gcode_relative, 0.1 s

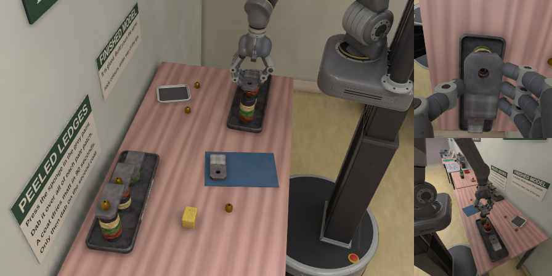R 395 81 207, 2 0 -100, 99 14 2, 51, tips 0 -38 176, 30 34 178, 0 36 178, -30 35 178. Base. Camera 183 1253 1027, 22 -69 -69, -95 -32 2

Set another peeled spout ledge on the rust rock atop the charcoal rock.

G91 G1 X1.8 Y-23.3 Z-0.4 A0.2 B-0.2 C-0.7 S35.9
